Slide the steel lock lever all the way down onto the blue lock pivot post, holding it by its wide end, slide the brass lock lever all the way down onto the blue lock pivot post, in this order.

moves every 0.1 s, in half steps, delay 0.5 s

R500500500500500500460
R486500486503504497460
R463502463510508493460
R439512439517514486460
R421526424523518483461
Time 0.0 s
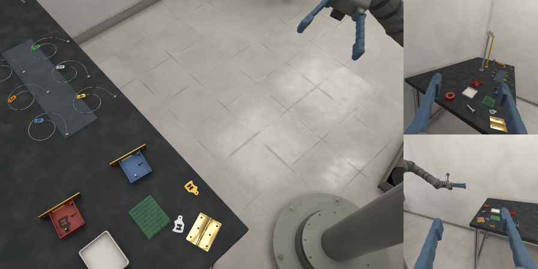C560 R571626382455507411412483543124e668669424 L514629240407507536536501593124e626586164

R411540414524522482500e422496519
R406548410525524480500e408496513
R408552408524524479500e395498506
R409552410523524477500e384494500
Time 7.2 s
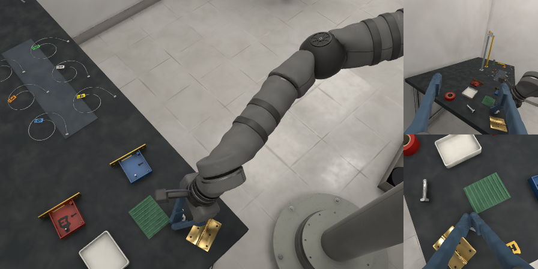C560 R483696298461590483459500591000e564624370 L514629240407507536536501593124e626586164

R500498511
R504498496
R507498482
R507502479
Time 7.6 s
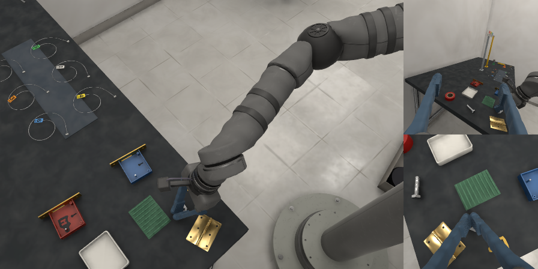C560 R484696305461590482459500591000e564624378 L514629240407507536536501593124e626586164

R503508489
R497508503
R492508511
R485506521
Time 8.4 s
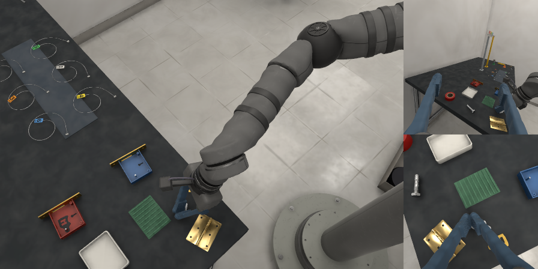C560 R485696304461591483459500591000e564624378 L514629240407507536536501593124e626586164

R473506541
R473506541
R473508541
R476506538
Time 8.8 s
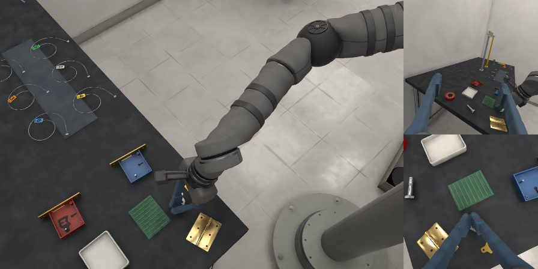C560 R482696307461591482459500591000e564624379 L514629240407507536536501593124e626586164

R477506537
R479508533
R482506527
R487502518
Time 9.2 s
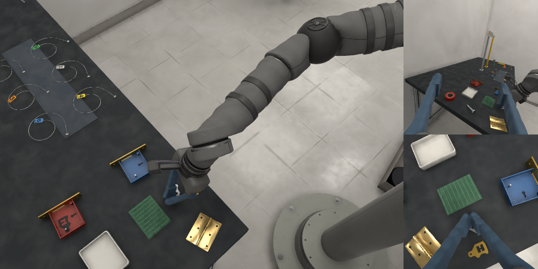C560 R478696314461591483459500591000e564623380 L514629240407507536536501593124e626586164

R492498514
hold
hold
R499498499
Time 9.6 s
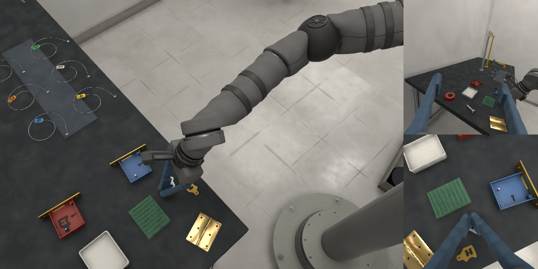C560 R474696319462591482459500591000e564623382 L514629240407507536536501593124e626586164

hold
hold
hold
hold
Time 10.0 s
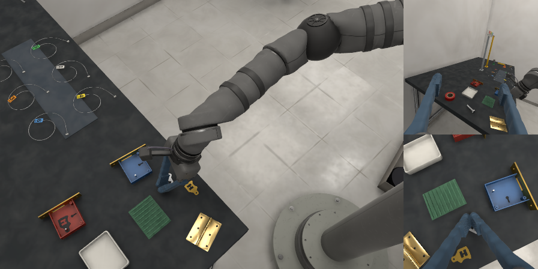C560 R473696321462591483459500591000e564623382 L514629240407507536536501593124e626586164

R503496506
R504496510
R506496514
R507502513
R504508510
R504512507
R509510508
R516508513
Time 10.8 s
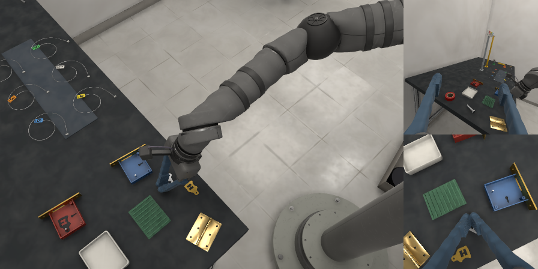C560 R473695321461591483459500591000e564622383 L514629240407507536536501593124e626586164

R526506520
R531508523
R535508527
R535508527
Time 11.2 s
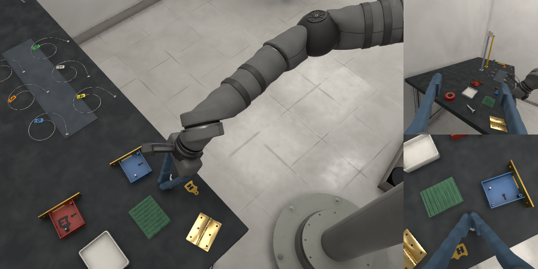C560 R474696323461591483459500591000e564623385 L514629240407507536536501593124e626586164

R534508525
R530506521
R521502515
R513496507
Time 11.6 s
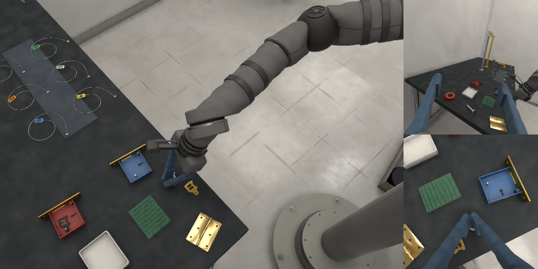C560 R478696326461590483459500591000e566624393 L514629240407507536536501593124e626586164

R506490503
R500484500500502500528
R499486501500516500500
R499490504500530500500
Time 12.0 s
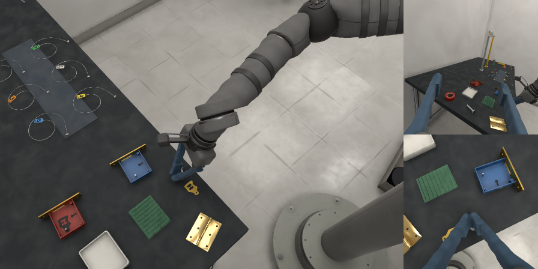C560 R482696329461590483459500591000e567624398 L514629240407507536536501593124e626586164

R499496504500540500500
R499498504500544500500
R499498504500546500500e487484476
R499498507500548500500e484472473
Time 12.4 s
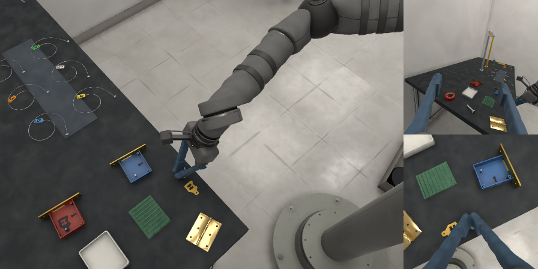C560 R484695330461591483460500591000e567623400 L514629240407507536536501593124e626586164

R499498507501548501500e482466470
R499500507501548501500e483466466
R500500506501546501500e482466462
R500498506500546500500e484466459
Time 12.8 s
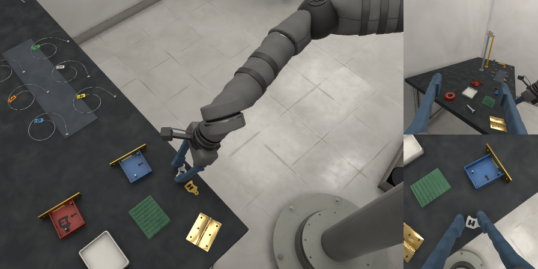C560 R484694331459591492481500598028e566622397 L514629240407507536536501593124e626586164

R500498506500546500500e484468456
R499498507500548500500e487476453
R500500506500546500500e489478449
R500500506500546500500e490478448
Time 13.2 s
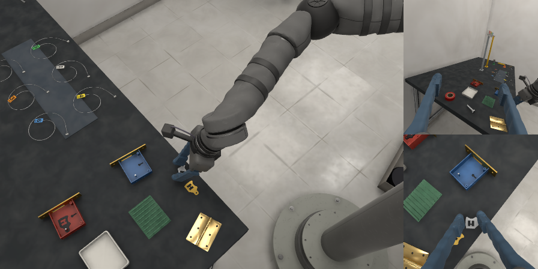C560 R483694332457590503508500600028e563616392 L514629240407507536536501593124e626586164

R501498507501546501500
R501498504501548501500
R500498506501548501500
R500500506501546499500
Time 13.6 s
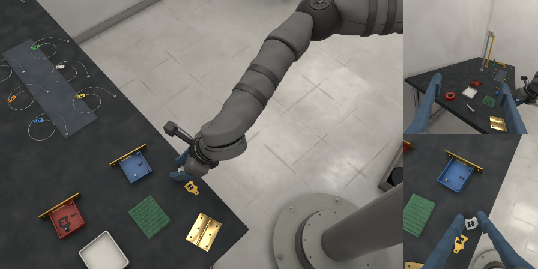C560 R483693333459590513531500595028e561613387 L514629240407507536536501593124e626586164

R503500506501546499500
R503498506500546500500
R501498504501546501500
R501500504501544501500
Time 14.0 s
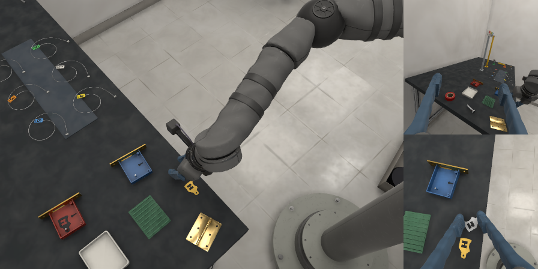C560 R483693334464590524555500583028e560610378 L514629240407507536536501593124e626586164

R503500503501532501500
R501500501
hold
hold
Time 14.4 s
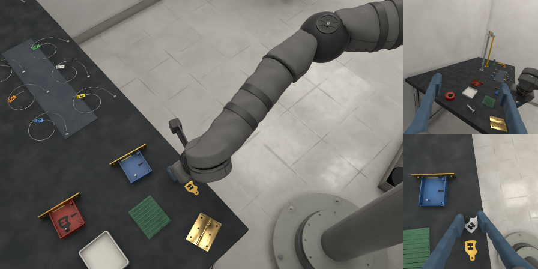C560 R484693335472590533575500566028e560611369 L514629240407507536536501593124e626586164

hold
hold
R500502500497502497500
R501508501491506494500
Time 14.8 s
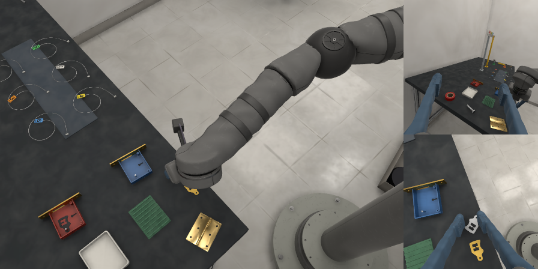C560 R484693336478590538587500549028e562612360 L514629240407507536536501593124e626586164

R501512501487508493500
R501512501
R500510500494504497500
R500508500
R500508500
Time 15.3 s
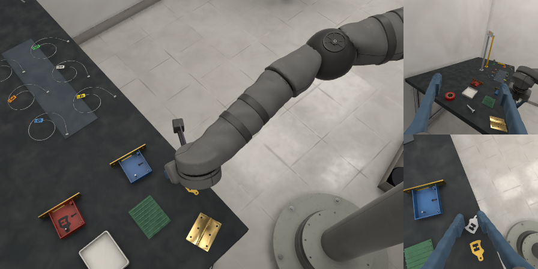C560 R484693336479590538587500549028e562612359 L514629240407507536536501593124e626586164

R500508500
R500508500
R500500500
hold
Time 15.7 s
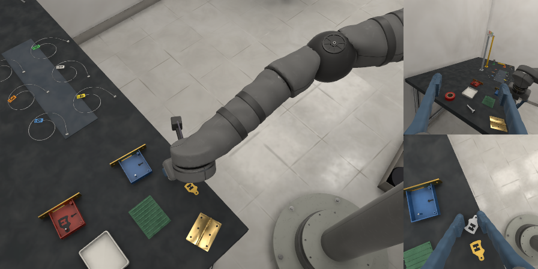C560 R484695336483593534589500545028e562613358 L514629240407507536536501593124e626586164

hold
hold
hold
hold
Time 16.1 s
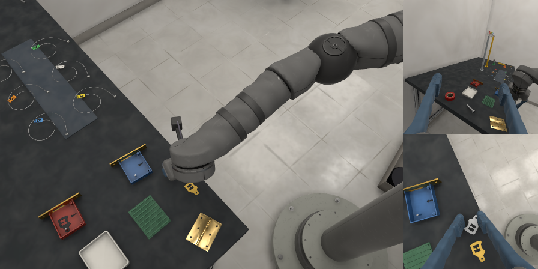C560 R484696336483593534589500545028e562614358 L514629240407507536536501593124e626586164

R499500499
R499500499501498501500
R497502497501484501500
R497502497500468500500
R497502497499458499500
R496502499499454499500
R497502497499452499500
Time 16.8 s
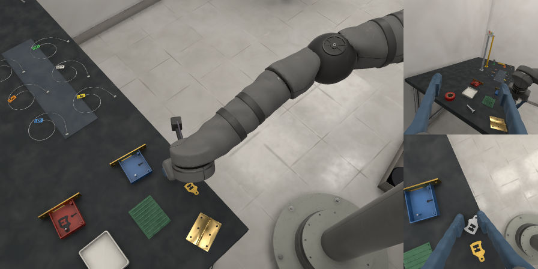C560 R484696336483593534589500545028e562614358 L514629240407507536536501593124e626586164

R499502496499450499500
R497502497499450499500
R497502497500450500500
R497504497500450500500
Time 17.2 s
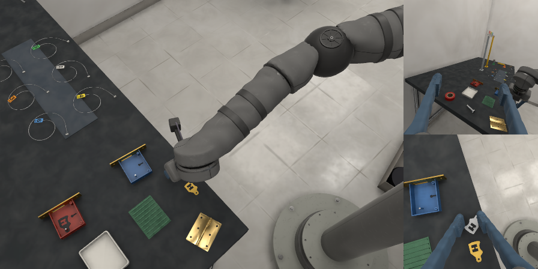C560 R483696335478593531580500559028e561613367 L514629240407507536536501593124e626586164

R497504497500450500500
R499504499500452500500
R500504497500452500500
R500504497500452500500
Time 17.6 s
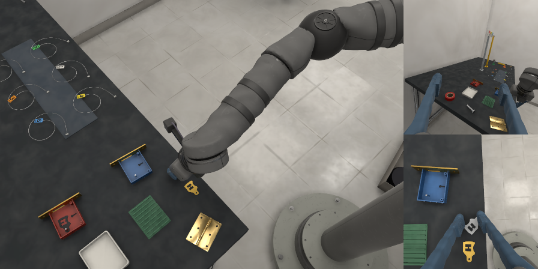C560 R483696335471593524564500577028e560612374 L514629240407507536536501593124e626586164

R500504497499450499500
R500504497499450499500
R500504497500450500500
R500504497500450500500
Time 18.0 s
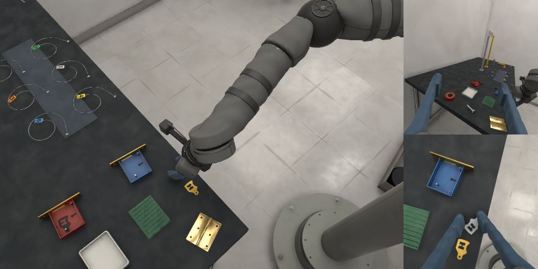C560 R482695334465593514536500593028e561611384 L514629240407507536536501593124e626586164

R501504496500450500500
R501504496500452500500
R501504496500452500500
R501504496500452500500
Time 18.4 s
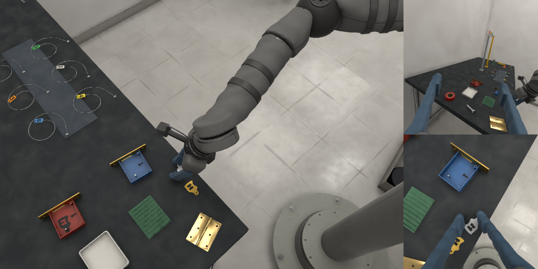C560 R482695333463593505512500599028e561611389 L514629240407507536536501593124e626586164

R500504497500454500500
R500504497500466500500
R500504500500480500500
hold
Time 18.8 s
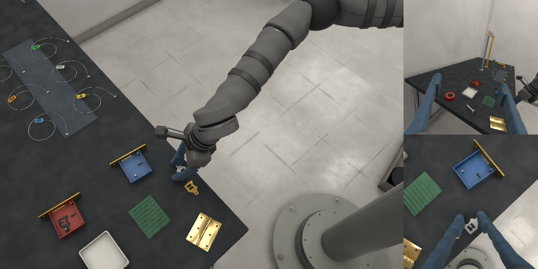C560 R483695333463593494484500599028e562611394 L514629240407507536536501593124e626586164

hold
hold
hold
R499500501500510500500
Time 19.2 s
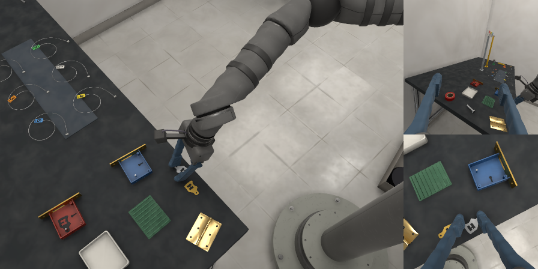C560 R483695332465593485460500591028e563612397 L514629240407507536536501593124e626586164

R499498501500520500500
R497496503500530497500
R497496503500534497500
R499498504500538497500
R499500504501538499500
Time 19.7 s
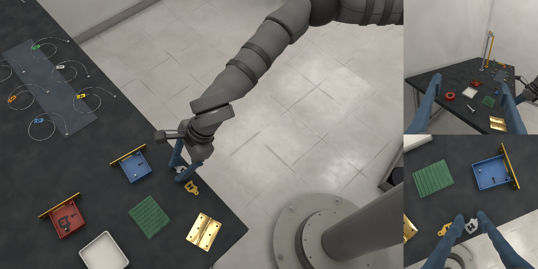C560 R483695332466593484456500590028e563612398 L514629240407507536536501593124e626586164

R499500504501540499500
R499500504501538499500
R499502504
R499506501
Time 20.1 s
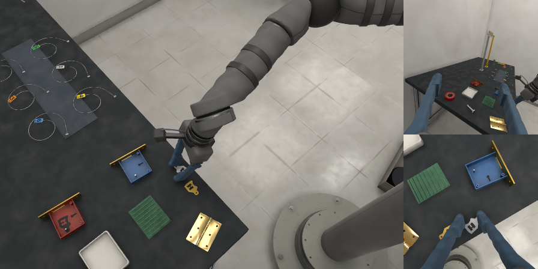C560 R482695332465593489471500596028e563611395 L514629240407507536536501593124e626586164

R499506499500490500500
R500506497500470500500
R500502497500456500500
R501502496500452500500
